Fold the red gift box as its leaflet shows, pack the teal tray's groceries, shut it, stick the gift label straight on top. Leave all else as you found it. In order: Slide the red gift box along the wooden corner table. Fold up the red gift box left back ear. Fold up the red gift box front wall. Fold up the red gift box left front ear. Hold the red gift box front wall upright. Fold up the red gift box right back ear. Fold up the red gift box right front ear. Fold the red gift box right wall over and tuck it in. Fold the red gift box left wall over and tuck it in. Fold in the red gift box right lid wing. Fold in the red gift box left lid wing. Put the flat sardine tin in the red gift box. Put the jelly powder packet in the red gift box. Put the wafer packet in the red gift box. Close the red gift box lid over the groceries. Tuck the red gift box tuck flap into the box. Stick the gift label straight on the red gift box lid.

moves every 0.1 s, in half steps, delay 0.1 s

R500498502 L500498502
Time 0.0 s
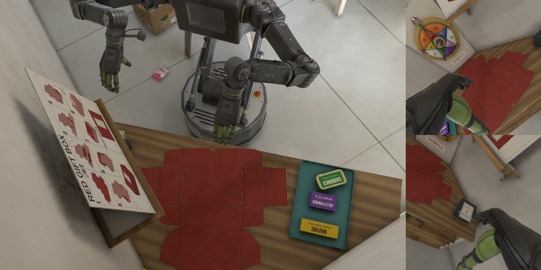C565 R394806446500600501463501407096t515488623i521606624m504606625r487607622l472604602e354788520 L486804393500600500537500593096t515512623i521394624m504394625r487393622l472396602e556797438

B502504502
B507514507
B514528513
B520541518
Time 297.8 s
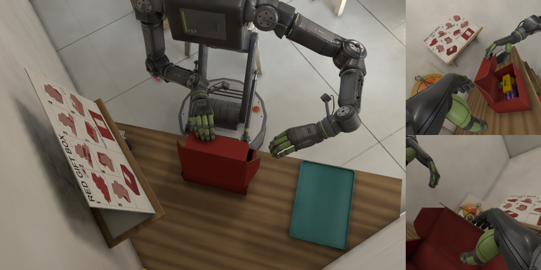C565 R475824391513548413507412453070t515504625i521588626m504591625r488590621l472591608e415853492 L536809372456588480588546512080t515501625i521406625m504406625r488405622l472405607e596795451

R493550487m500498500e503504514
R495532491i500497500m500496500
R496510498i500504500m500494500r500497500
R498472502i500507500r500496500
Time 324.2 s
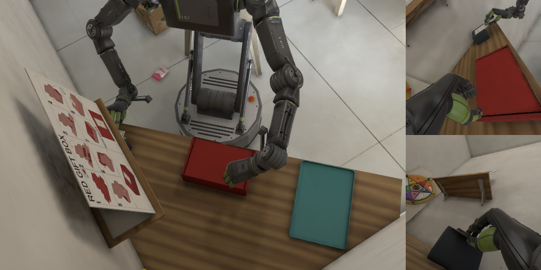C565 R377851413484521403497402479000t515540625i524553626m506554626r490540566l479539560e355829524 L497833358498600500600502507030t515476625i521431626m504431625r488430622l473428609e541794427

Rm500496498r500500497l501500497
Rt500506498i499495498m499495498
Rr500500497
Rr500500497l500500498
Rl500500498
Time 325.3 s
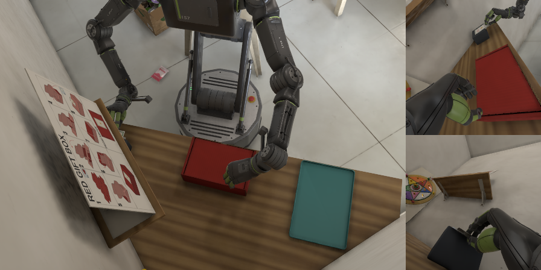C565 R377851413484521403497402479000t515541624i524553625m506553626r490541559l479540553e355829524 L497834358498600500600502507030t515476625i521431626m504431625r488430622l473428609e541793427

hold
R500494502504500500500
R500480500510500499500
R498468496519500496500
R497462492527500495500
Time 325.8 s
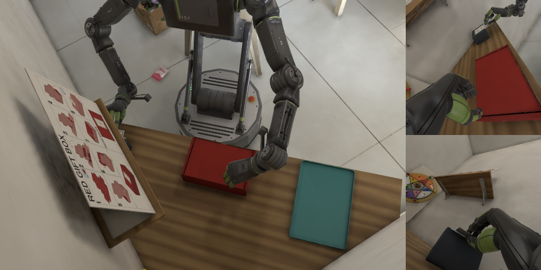C565 R377848412484529406495404472000t515541624i524553625m506552625r490541559l479540553e353826526 L497834358498600500600502507030t515476625i521431626m504431625r488430622l473428609e541794428

R497458492524500497500
R498454496516500498500
R500452500
R502446502498500500500
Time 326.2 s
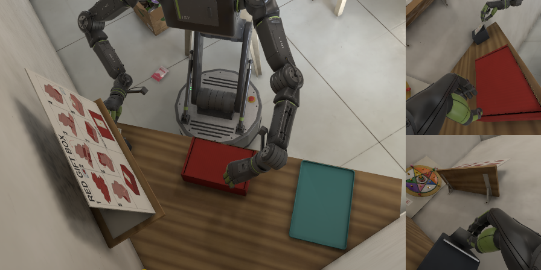C565 R377840411485541410493409459000t515541624i524553625m506552625r490541559l479540553e348820528 L497834358498600500600502507030t515476625i521431626m504431625r488430622l473428609e541794428

R502444504488500503500
R501450506476500503500
R526462505476498503500e511514487
R566478499484498502500e525532474
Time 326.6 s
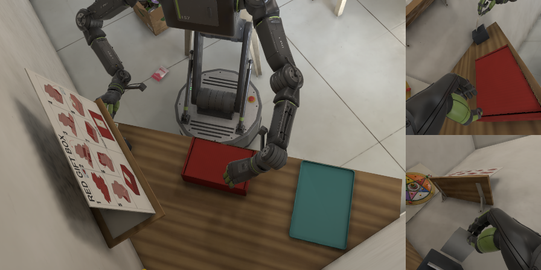C565 R379829411485529406495404471000t515541624i524553625m506552625r490541559l479540553e348820527 L497834358498600500600502507030t515476625i521431626m504431625r488430622l473428609e541794428

R595488494490498503500e538548466
R601492493492498501500e546554461
R602492491492498501500
R602494489494498501500
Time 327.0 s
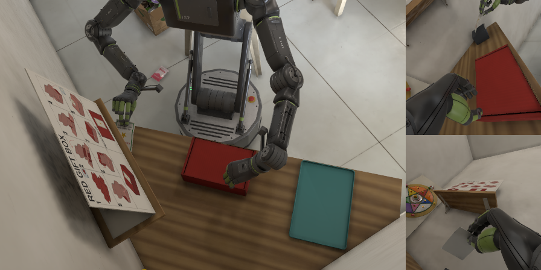C565 R400827409486522404497402478000t515541624i524553625m506552625r490541559l479540553e358831519 L497834358498600500600502507030t515476625i521431626m504431625r488430622l473428609e541794428

R602494487496498500500
R598494484496498500500
R598496482496498502500e568534451
R599496480496500502500e572530449
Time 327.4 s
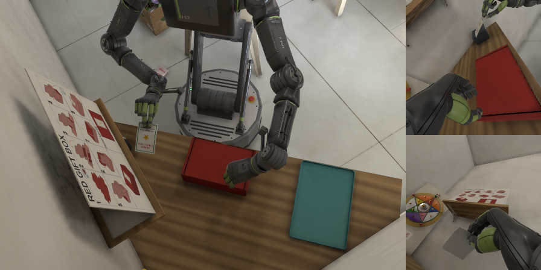C565 R422826405486519403497402481000t515541624i524553625m506552625r490541559l479540553e373841509 L497834358498600500600502507030t515476625i521431626m504431625r488430622l473428609e541793428

R597498480e578526450
R597498478498500500500
R597498476
R595498474
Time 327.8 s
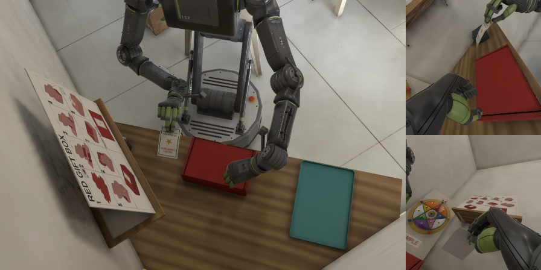C565 R443826400486517403498401483000t515541624i524553625m506552625r490541559l479540553e390846499 L497834358498600500600502507030t515476625i521431626m504431625r488430622l473428609e541793428

R595498472500502500500
R594498470
R594502470500502500500e582480444
R594502468e576462430
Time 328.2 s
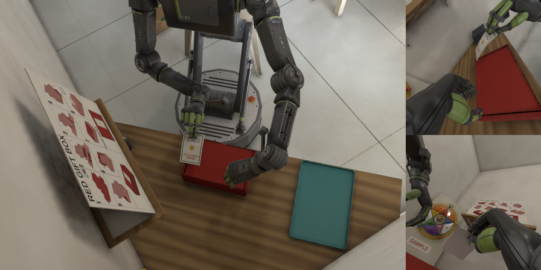C565 R464826393484517403497401483000t515541624i524553625m506552625r490541559l479540553e410845489 L497834358498600500600502507030t515476625i521431626m504431625r488430622l473428609e541794428

R586500467502502500500e572452429
R574502470504504498500e571450441
R553508475504504498500e557456456
R528516483506502499500e535468472
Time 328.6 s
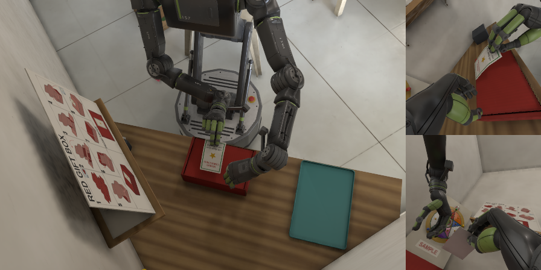C565 R481828385482518403497402482000t515541624i524553625m506552625r490541559l479540553e424835476 L497834358498600500600502507030t515476625i521431626m504431625r488430622l473428609e541794428

R507516491e518482486
Re507492495
hold
hold
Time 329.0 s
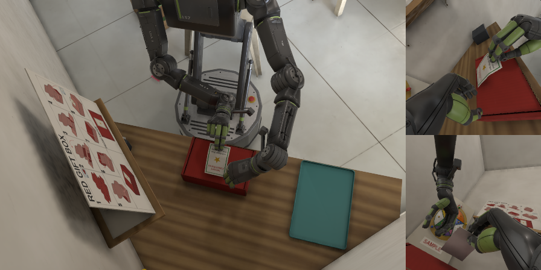C565 R482830384481520404496402480000t515541624i524553625m506552625r490541559l479540553e426832474 L497834358498600500600502507030t515476625i521431626m504431625r488430622l473428609e541793428

hold
R500498502
Re499488486
Re496480477
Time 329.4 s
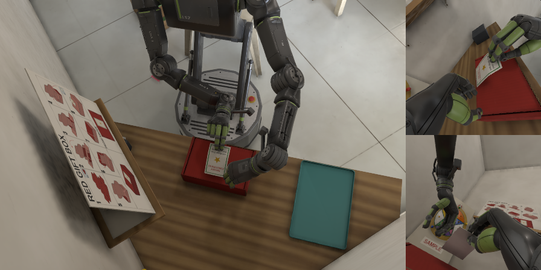C565 R482830384482520404496402480000t515541624i524553625m506552625r490541559l479540553e426832473 L497834358498600500600502507030t515476625i521431626m504431625r488430622l473428609e541794428

R498500500500502500500
R498514496502506500500e519488492
R498526498504506498500e524490497 L483498508
R500530504508504497500e516498504 L446498518504504498500
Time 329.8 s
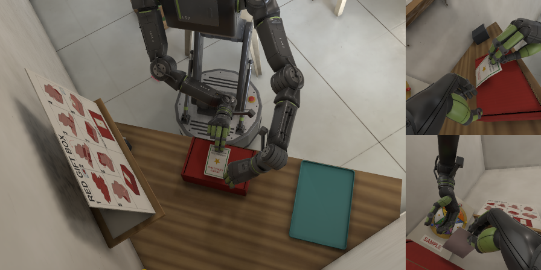C565 R482834383479522405496402479000t515541624i524553625m506552625r490541559l479540553e428829471 L496834358498600500600502507030t515476625i521431626m504431625r488430622l473428609e541794428

R501530512512500497500 L415502525506508497500
R501530514517500496500 L407506528506510497500
R499530510521500494500 L423510524504508498500
R501526508527500495500e496502500 L452516517
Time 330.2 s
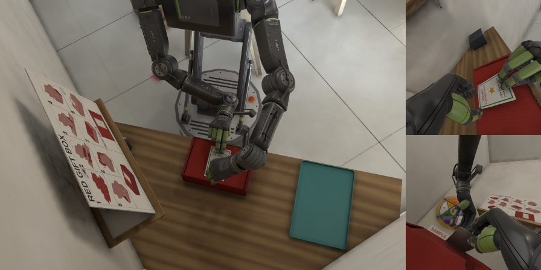C565 R482841385479534408492406467000t515541624i524553625m506552625r490541559l479540553e428831473 L478835363500600505600500500030t515476625i521431626m504431625r488430622l473428609e531795426

R501520506527500495500 L477522512502502500500
R502510504 L493528511
R500502502504500498500 L499534512
L503536510
